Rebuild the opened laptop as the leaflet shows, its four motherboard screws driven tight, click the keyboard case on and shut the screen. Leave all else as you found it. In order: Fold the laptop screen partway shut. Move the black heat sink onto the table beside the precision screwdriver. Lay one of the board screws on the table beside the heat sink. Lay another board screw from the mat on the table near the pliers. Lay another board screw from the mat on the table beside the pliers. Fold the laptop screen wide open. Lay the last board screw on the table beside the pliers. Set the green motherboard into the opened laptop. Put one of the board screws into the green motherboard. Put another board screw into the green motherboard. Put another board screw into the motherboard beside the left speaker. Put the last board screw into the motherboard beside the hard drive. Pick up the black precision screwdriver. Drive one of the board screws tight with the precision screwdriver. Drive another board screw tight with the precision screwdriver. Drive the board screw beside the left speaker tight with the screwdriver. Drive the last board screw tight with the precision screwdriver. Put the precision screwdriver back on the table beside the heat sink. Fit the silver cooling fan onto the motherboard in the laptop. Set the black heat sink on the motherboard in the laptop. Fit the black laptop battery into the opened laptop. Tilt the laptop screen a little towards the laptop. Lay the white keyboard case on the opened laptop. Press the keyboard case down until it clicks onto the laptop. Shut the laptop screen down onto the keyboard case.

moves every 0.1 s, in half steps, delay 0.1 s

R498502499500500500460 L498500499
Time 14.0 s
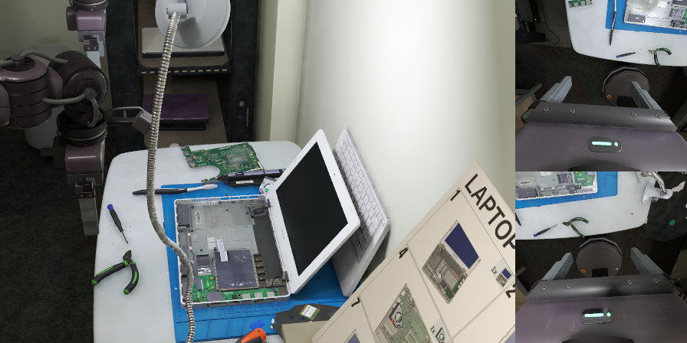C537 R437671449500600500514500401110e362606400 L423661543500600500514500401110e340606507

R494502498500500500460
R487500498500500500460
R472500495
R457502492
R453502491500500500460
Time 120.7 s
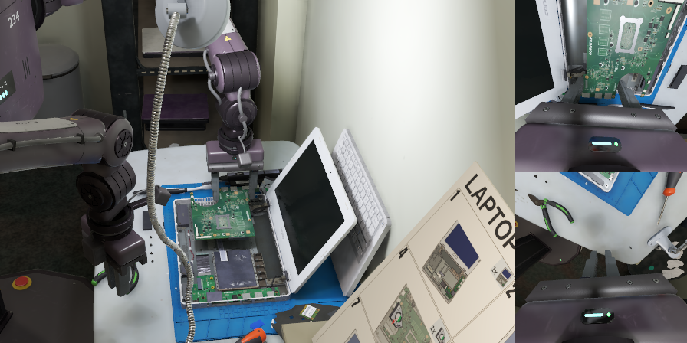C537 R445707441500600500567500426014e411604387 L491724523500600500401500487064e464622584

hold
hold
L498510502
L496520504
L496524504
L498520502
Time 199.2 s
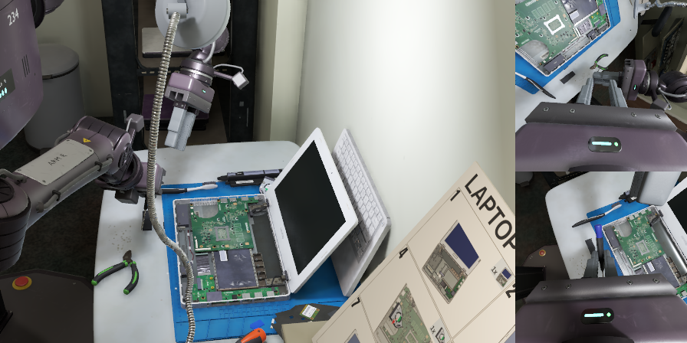C537 R451704502520577560597493476010e420631390 L462683509474577442468436430029e442620614

R522478486522520500497
R518484490518516500500
R512490494512510498497
R506496498506506498497
R502500502502502500497
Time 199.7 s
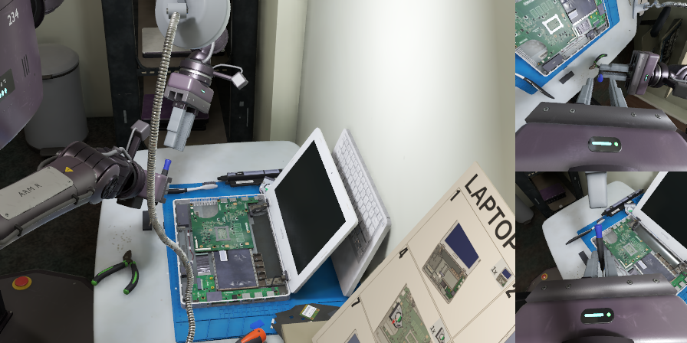C537 R457699498531565569592499460010e409635383 L462683509474577441468436430029e441620614

R500502502500500500497
R500502502500500500497
R500502502500500500497
R500502502500500500497 L500504500
R500502502500500500497 L498508496
R500502500500500500497 L494516492
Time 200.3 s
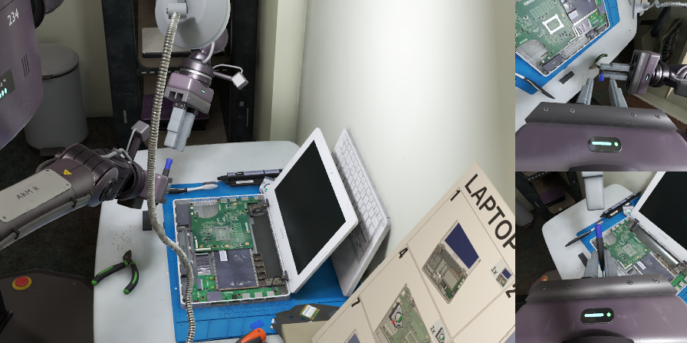C537 R457698498532564570591499459010e409635382 L462684508474577441468436430029e442620614

R500502500500500500497 L492526486
R500502502500500500497 L490530480
R500502502500500500497 L490532478
R498502502500500500497 L490530480
R498502502500500500497 L490526484e514498486
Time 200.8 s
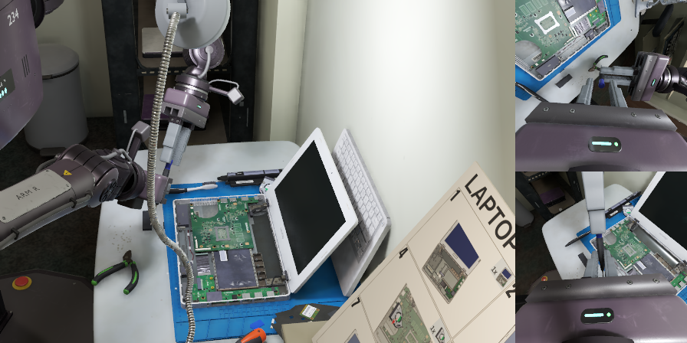C537 R457699498532564570591499459010e408635382 L460690504474577442468436430029e445622611

R500502502500500500497 L492520488e512498490
R500502502500500500497 L496514492
R500502502498500500497 L498510496
R500502502498500500497
R500500502500500500497
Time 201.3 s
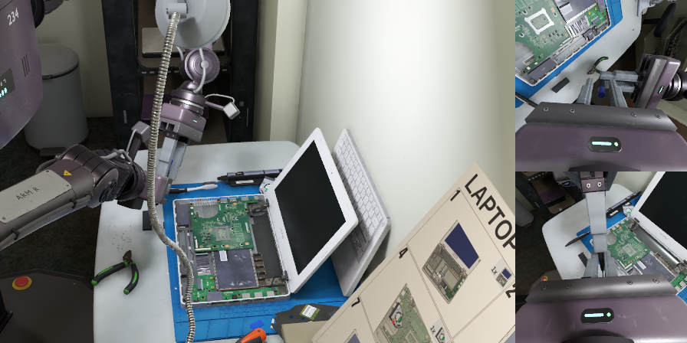C537 R457699498532564570591499459010e409635382 L459695500474577441468436430029e448623608

R498502502500500500497 L498502502500500500470
R498502502500500500497
R500502502500500500497
R500502502500500500497 L500502502
R500502502500500500497
R498502502500500500497
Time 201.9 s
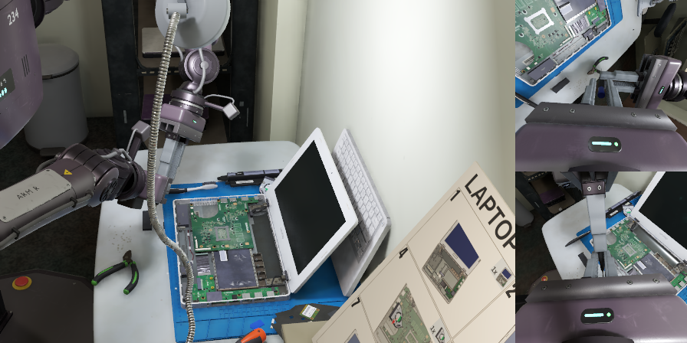C537 R457699498532564570591499459010e409635382 L458695500474577442468436430012e448623608

hold
hold
R500500500500500500497
R500500500500500500497
hold
R500502502
hold
R498502502500500500516
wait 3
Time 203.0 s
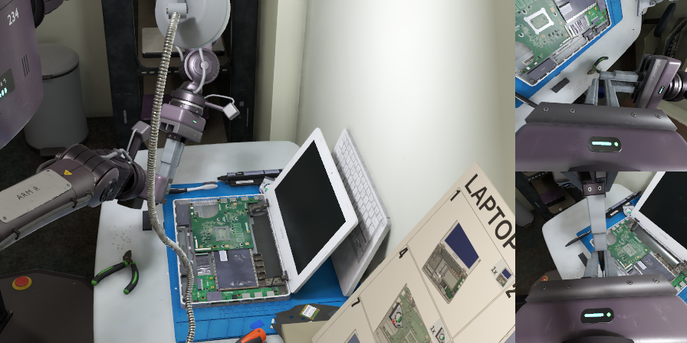C537 R457699498532564570591499459013e409635382 L458695500474577442468436430010e448623608

hold
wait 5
R500500500
R498498498
R496494494
R492488486498498498500e484480490
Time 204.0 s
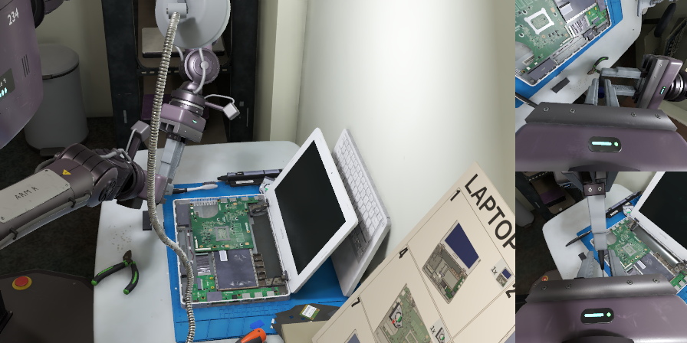C537 R457698498532564570591499459026e408635382 L459695500474577442468436430010e448623608

R488484478496496496500
R487484472490488494500 L500502504
R489490470484480488500 L502502504
R491498472478472484500 L508504512506500498500
R491504470474468479500 L516504520512500494500
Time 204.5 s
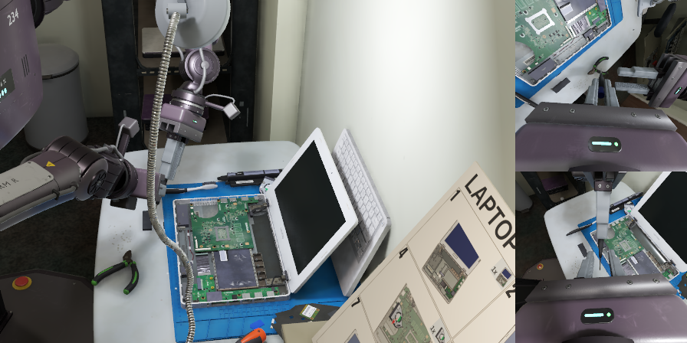C537 R454694490529568567595489470026e403629378 L459695501474577442468436430010e448623608

R493506470470464477500 L525506531518502488500
R493506470470462477500 L533506541526504487500
R495508468470462477500 L539506549530502487500
R493508468470462477500e500470500 L541506551530502485500
R493508470470462479500 L541506553530504483500
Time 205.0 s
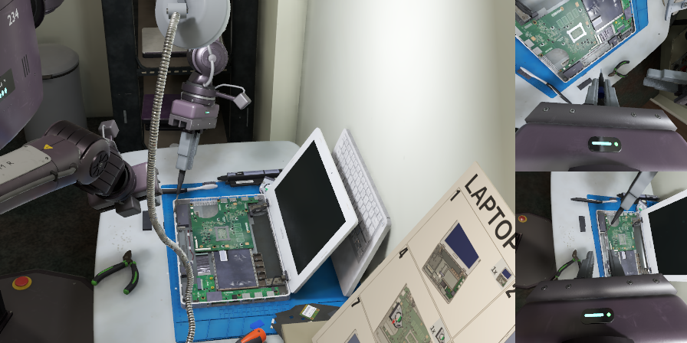C537 R452696481523579557593465511026e402623378 L467696511482590461461457419010e450619605

R493506470472460481500 L543506553532502483500
R493506470474458485500 L543506553532502485500e519468466
R493506470474456485500 L541506551530502485500e515460468
R493506470474454487500 L535512543526502487500e513460470
R493506470474454487500 L527520535522502488500
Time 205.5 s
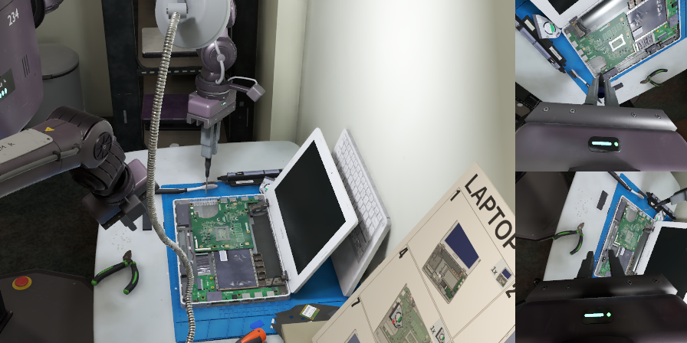C537 R450697472517588544572459556026e404617379 L479697525496599490454489412010e454611599

R493506470474456487500 L518528524514502492500
R493506468476456490500 L510532514506500496500
R493506470476454490500e506474508 L504526506502500498500
R491506470478452492500 L498518502
R491504468478452496500 L498510502
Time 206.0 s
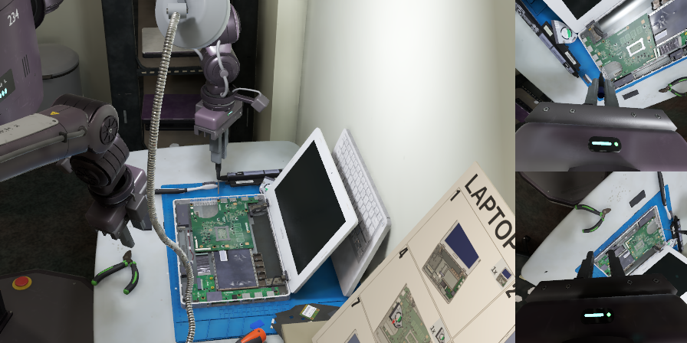C537 R448698461510596527531471591026e407610382 L483704529500600500453500412010e457610594

R491504468480452498500
R493504470480450500500
R493504470482450500500
R491504468482450500500e506478510
R493504468482452500500e508478512
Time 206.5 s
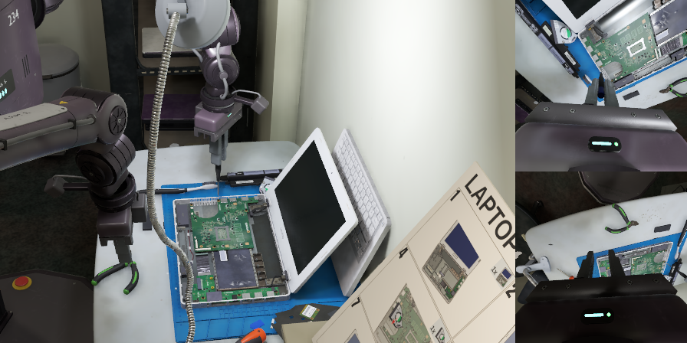C537 R447699453503599514489487598026e409607384 L483705529500600500453500412010e457610594

R495504472482456500500e510482512
R494504478486462502500e508482512
R494502484490474502500e502486506
R496502490494484500500e500496504
hold
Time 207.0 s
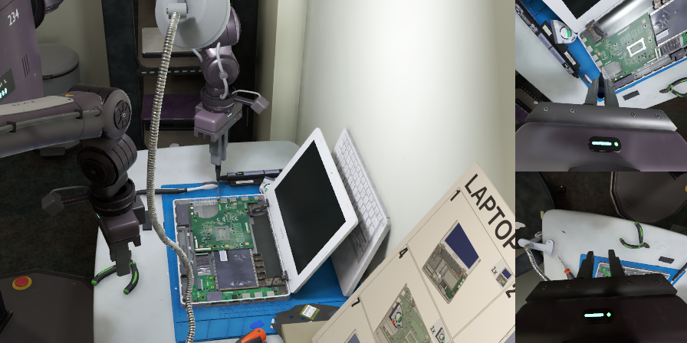C537 R446699446500600501454499589026e412602387 L483705529500600500453500412010e457610594

R498502502498498500500
hold
hold
L500504502
L500510500
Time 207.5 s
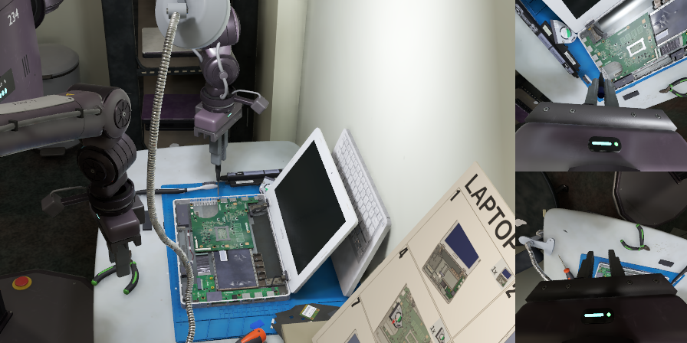C537 R445700446500600500454500589026e412602388 L483705529500600500453500412010e457610594

L500514500
L500516502
L500514502
L500510502
L500510502
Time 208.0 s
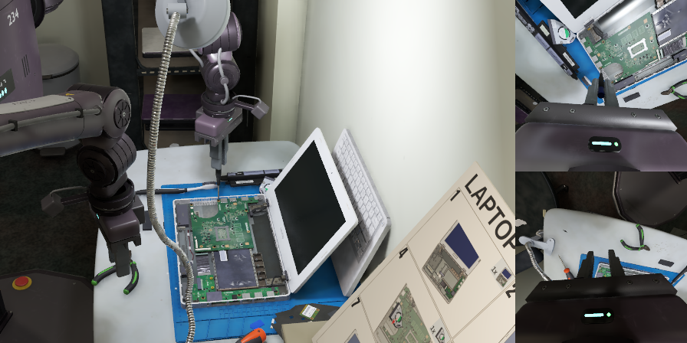C537 R445699446500600500454500589026e412602388 L483707529500600500453500412010e458612593

L500512502
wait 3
L500506502
L498500502
L498498502
hold
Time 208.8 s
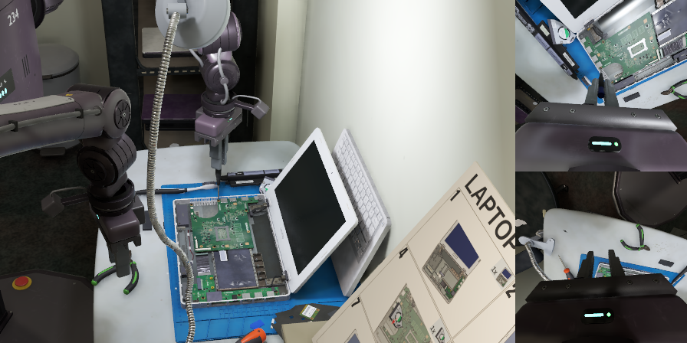C537 R445700446500600500454500589026e412602388 L483707529500600500453500412010e458612593

L500502502
L500506502
L500508502
L498508502500508500500
L498510502500550500500e502488492
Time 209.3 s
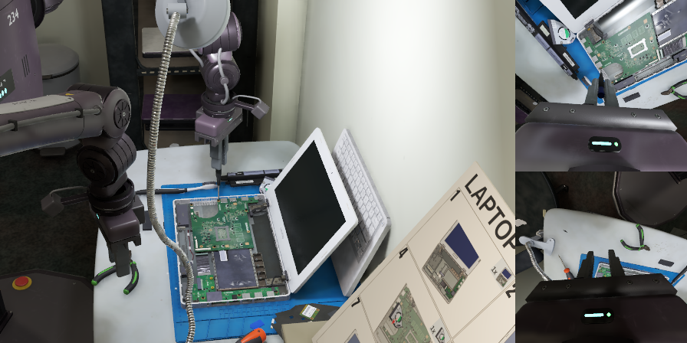C537 R445699446500600500454500589026e412602388 L483707529500600500451500413010e458612593

L498510502500594500500e502482488
L498510502500612500500e502484488
L498510502500616498500e500482490
L498510502500618498500e500480490
L498510502500616500500e500480490
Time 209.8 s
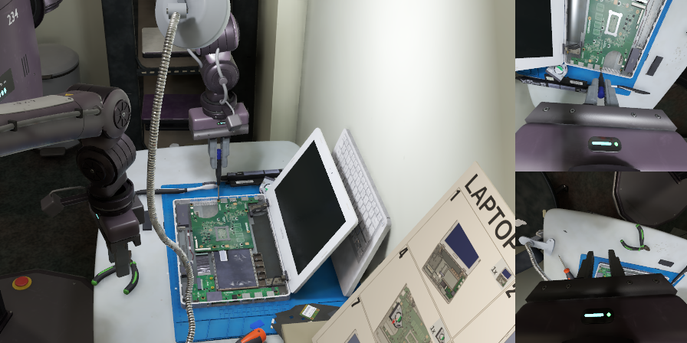C537 R445700446500600500454500589026e412602388 L483707529501600500401500483010e458608592

L500510502500616500500e500484492
L500510502500618500500e502502498
L498510502500618498500
L498510502500616498500e500500500
L500510502500616498500e500502500
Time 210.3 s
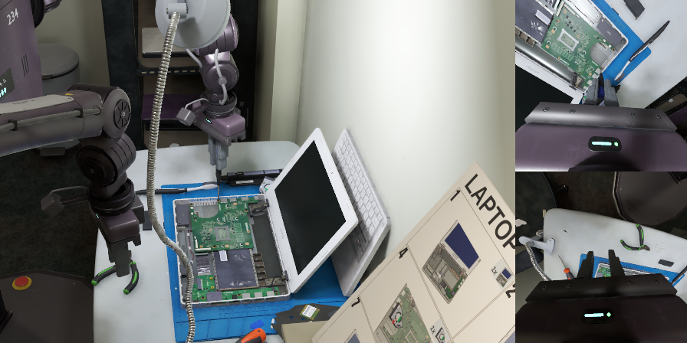C537 R445700446500600500454500589026e412602388 L482707529500600500442500581010e458605590

L500510502500616500500
L500510502500618500500e500502504
L498510504500618500500
L500510504500616500500
L500510504500616500500e500502504
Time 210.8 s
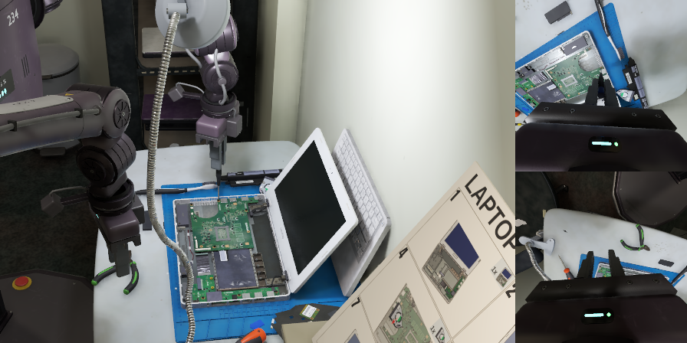C537 R445699446500600500454500589026e412602388 L482707529500600500556500583010e458604590

L500510502500616500500
L500510502500618500500e502502498
L500508502500618500500e500500502
L500508502500616500500
L498510504500616500500e500502502
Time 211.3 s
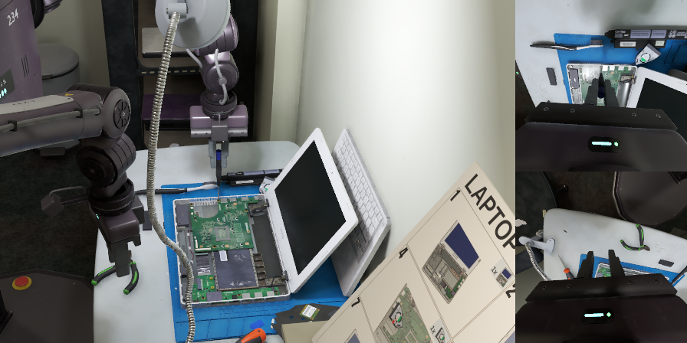C537 R445700446500600500454500589026e412602388 L483707529500600500600500498010e458605590

L498508504500610500500e500502504
L500508504500568500500
L500510502500524500500
hold
hold
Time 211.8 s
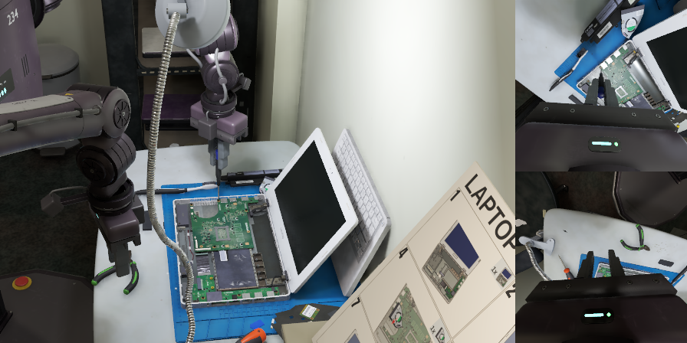C537 R445699446500600500454500589026e412602388 L483707529500600500579499439010e458605591

L498502502
L498498502
L500494502
L500494502500492500500
L498496502500450500500
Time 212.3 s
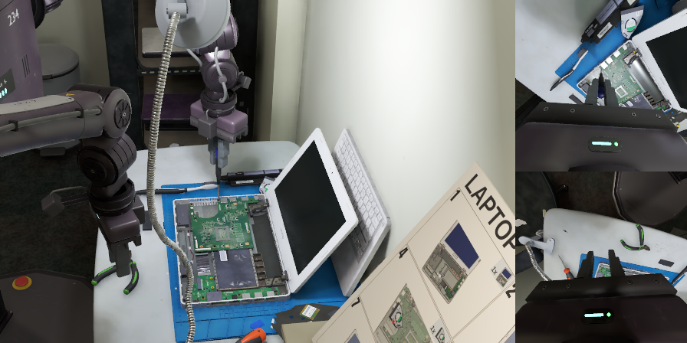C537 R445700446500600500454500589026e412602388 L483706529501600500581499441010e458604591

L498500502500408500500
L498502502498390500500
L498502502498386500500e500512506
L498502502500384500500
L500502500500384500500
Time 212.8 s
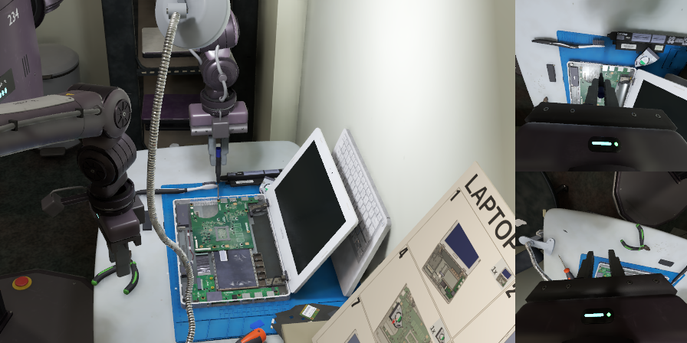C537 R445699446500600500454500589026e412602388 L482706529500600500597500526010e458608593

L498504502500384500500
L498502500498386500500e500510502
L500502500498384500500
L500500502500384500500e502500496
L500502502500384500500e502490494
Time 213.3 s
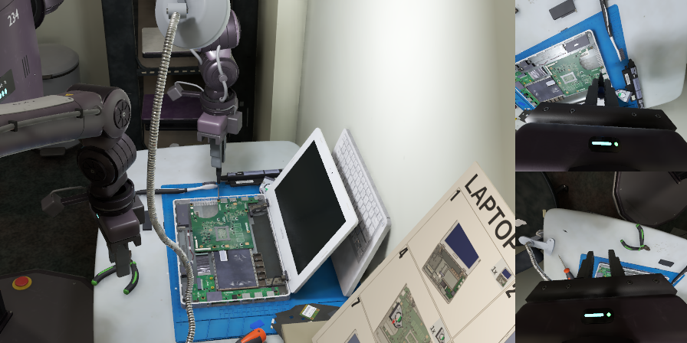C537 R445700446500600500454500589026e412602388 L482706529500600499519500598010e458612594

L500502500500384500500
L498502500498386500500e500504500
L498502502498386500500e500494496
L500500502500384500500
L500502502500384500500e502502498
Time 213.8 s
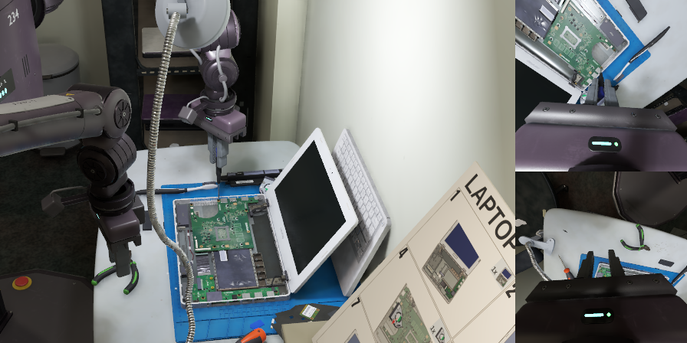C537 R445699446500600500454500589026e412602388 L483706529501600500421501561010e458612594

L500504504498384500500e500492494
L500500502498386500500e500490494
L498500502498386502500
L500502502498384500500e500500500
L500504504500384500500e502490492
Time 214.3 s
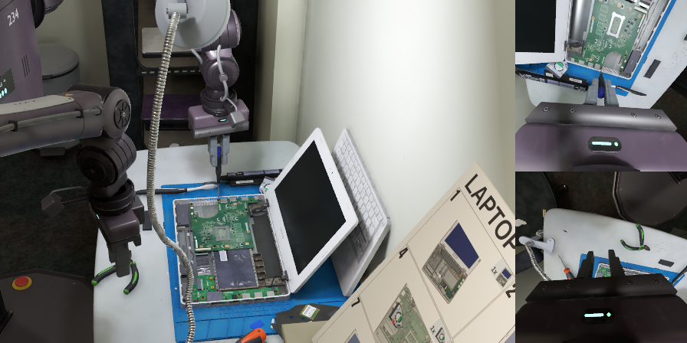C537 R445700446500600500454500589026e412602388 L483706529500600499410500456010e458613594

L500502502500394500500
L500506502498434500500
L498512502
L498512502500496500500
L500510502500508500500
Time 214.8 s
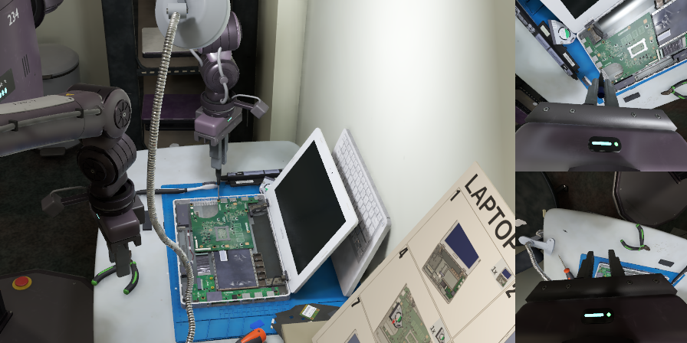C537 R445699446500600500454500589026e412602388 L483707529501600500454500411010e458614594

L500510502500550500500e502490492
L498510502500594500500e502484490
L498510502500614500500e502484490
L498510502500616500500e502488490
L498510502500618498500e500492496
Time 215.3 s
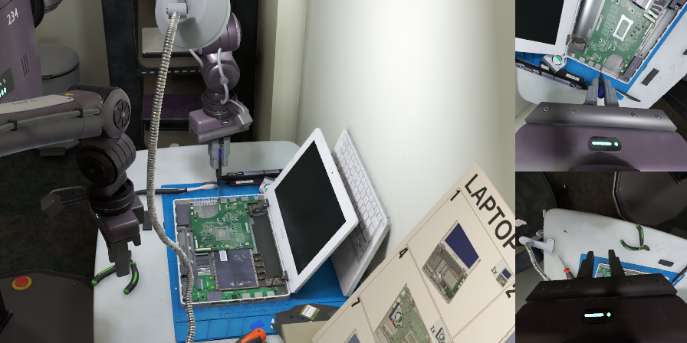C537 R445700446500600500454500589026e412602388 L483707529500600500408500462010e458611593

L498510502500618498500
L498510502500618500500
L498510502500618500500
L498510502500618498500e500478490
L498510502500618498500e500476488
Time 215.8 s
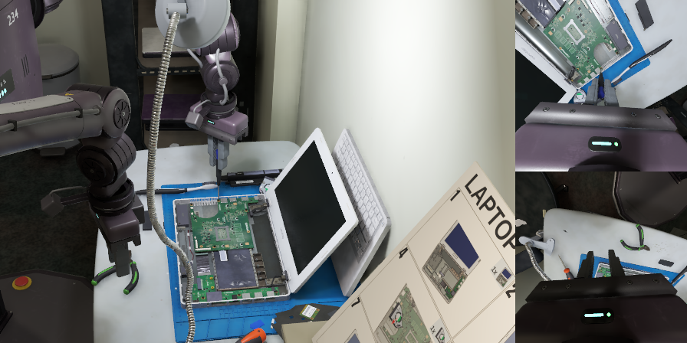C537 R445699446500600500454500589026e412602388 L482707529500600500425500566010e458608592

L500510502500618500500e500488494
L500510504500618500500e500500498
L500510504500618500500
L500510502500618498500e500502504
L500510502500616498500e502504498
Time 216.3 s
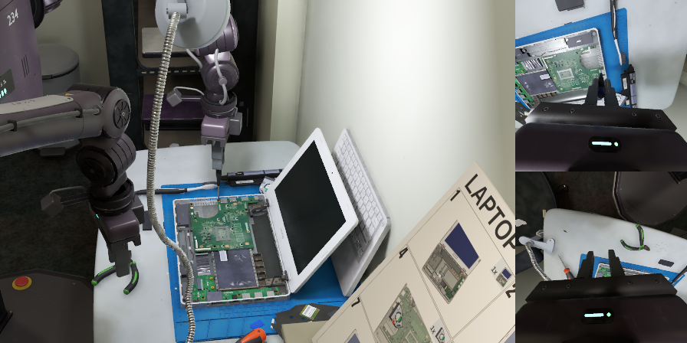C537 R445699446500600500454500589026e412602388 L482707529500600500526500597010e458605590

L498510504500616500500e500498500
L500510504500618500500e500504504
L500510504500618500500e500498500
L500510504500618500500e500494496
L500510502500618498500e502500494
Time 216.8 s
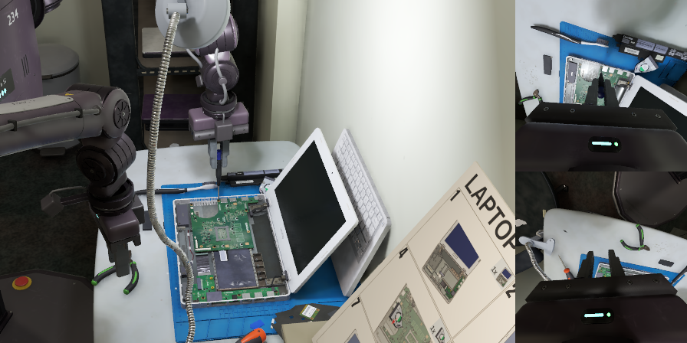C537 R445700446500600500454500589026e412602388 L483707529500600500600500509010e458605591

L500510502500618498500e502506500
L500510504500610500500e502502496
L500510504500568500500
L498510504500524500500
hold
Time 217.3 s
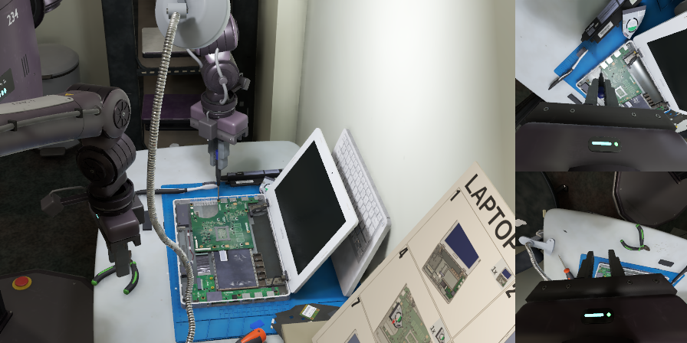C537 R445700446500600500454500589026e412602388 L483707529500600499580499440010e458605591

hold
L500502504
L500496504
L498494502
L498494500500494498500
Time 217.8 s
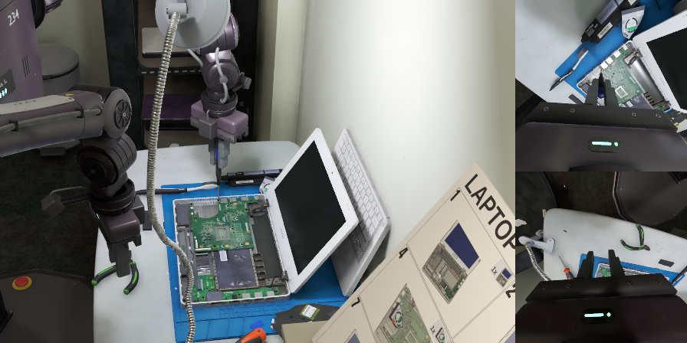C537 R445700446500600500454500589026e412602388 L483707529500600499579500439010e458604591

L498498502500452500500
L498500502500408500500
L500502502500388500500
L498502500498386500500e500512506
L498502502498386500500
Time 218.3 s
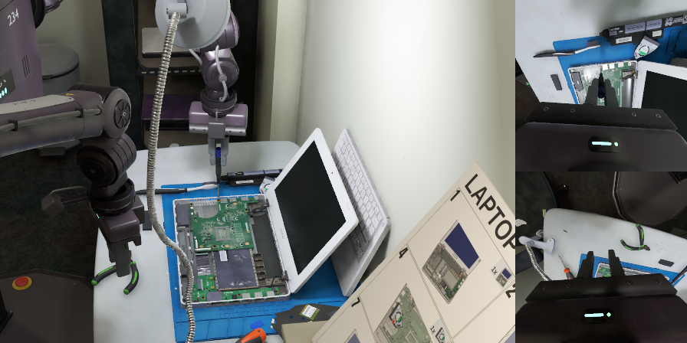C537 R445700446500600500454500589026e412602388 L483706529500600500600500505010e458607592

L498502502500384500500
L500502502500384500500
L500502500500384500500e502508502
L498502500500384500500
L500502500498386500500
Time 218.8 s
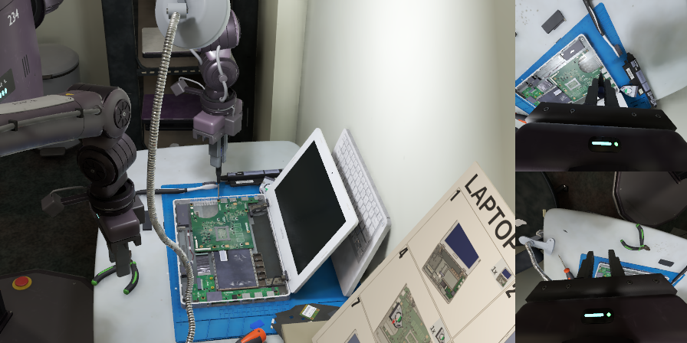C537 R445699446500600500454500589026e412602388 L482706529500600500540500592010e458611594

L500502502498386500500e500494496
L500502502500384500500
L498500500500384500500e502500496
L498502502498384500500e500490496
L500502502498384500500
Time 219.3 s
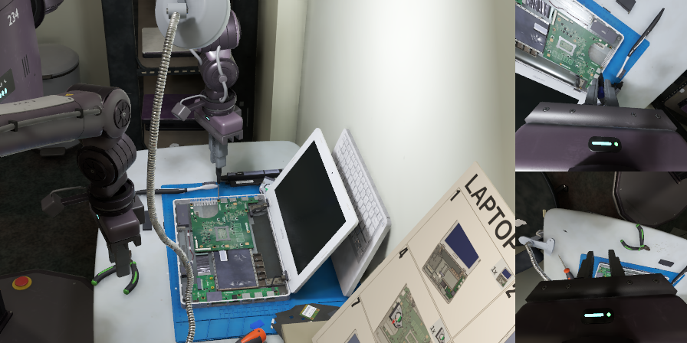C537 R445700446500600500454500589026e412602388 L482706529501600500436501577010e458613594

L500502502500386500500e502504498
L500502502500386502500e502492494
L500500502498384500500e500488494
L500502502498384500500
L500502502498384500500e500506500
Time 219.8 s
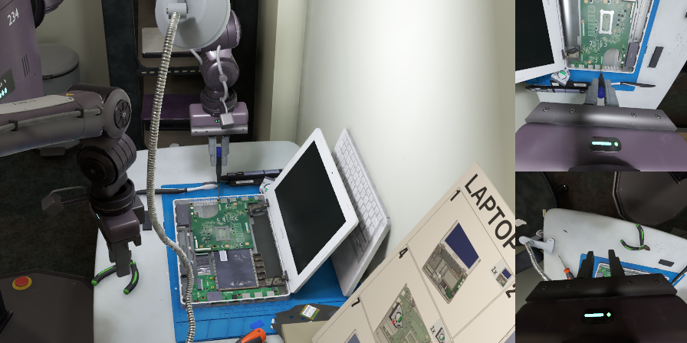C537 R445700446500600500454500589026e412602388 L483706529501600500403501477010e458611594

L500502502500384500500e502492494
L498502502500394500500
L498508502498434500500
L498512504
L500512502
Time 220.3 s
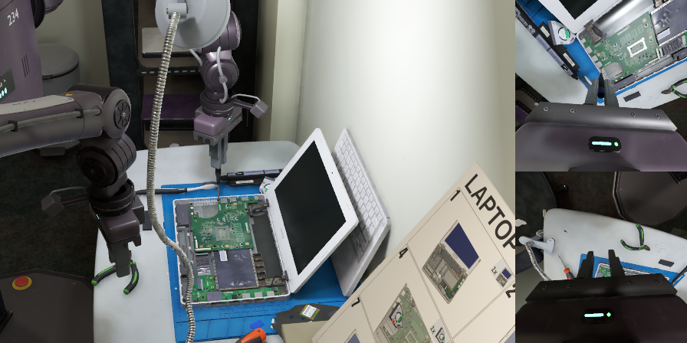C537 R445700446500600500454500589026e412602388 L483707529501600500453500412010e458613594

L500510502500508500500e502494494
L500510500500550500500e502486492
L500510500500594500500e502484492
L498510502500612500500e502486490
L498510502500616500500
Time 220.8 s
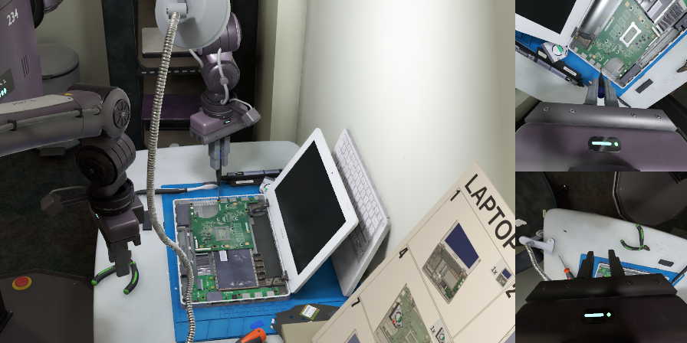C537 R445699446500600500454500589026e412602388 L483707529500600500418500443010e458611593

L498510502500618498500
L498510502500618498500
L498510502500618500500
L498510502500618500500
L498510502500618498500e500480490
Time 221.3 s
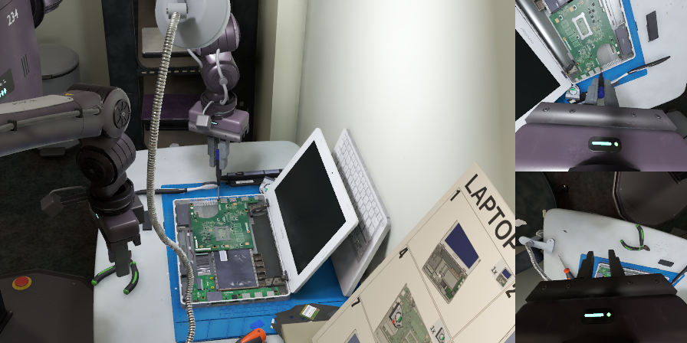C537 R445700446500600500454500589026e412602388 L483707529500600500412500548010e458608592

L498510502500618498500e500476488
L500510502500618500500e502494492
L500510504500616500500e500502500
L498510504500618500500e500498498
L498510504500618498500e500504502
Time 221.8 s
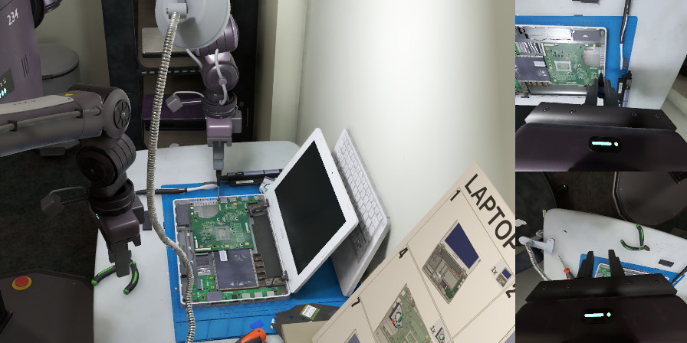C537 R445700446500600500454500589026e412602388 L482707529500600500504500600010e458605590

L500510502500618498500
L500510502500618500500e500498502
L500510502500616500500e502502498
L500510504500618500500
L500510504500618500500e500496498
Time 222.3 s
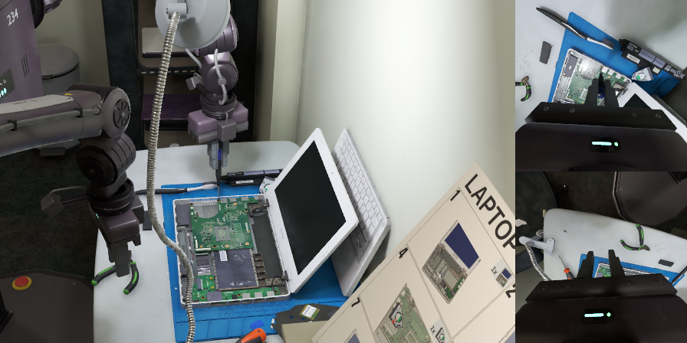C537 R445699446500600500454500589026e412602388 L482708529500600500591500541010e458605590

L500510502500618500500e500506506
L500510502500618500500e502506500
L500510502500608500500
L500508502500568498500
L500508502500526498500
